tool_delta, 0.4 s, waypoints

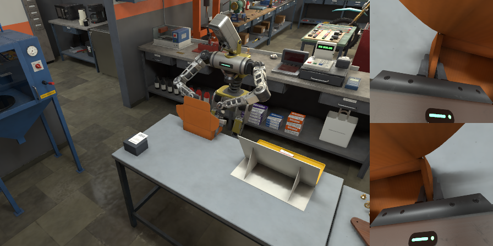R -12 1060 1550, -27 89 -38, -81 0 59, 9. L 177 1056 1414, -27 89 -38, -81 0 58, 13. Base. Camera 1883, -2 56 83, 100 3 0

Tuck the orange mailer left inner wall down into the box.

R496501504500500499498 L502500498500501500496 B500500500
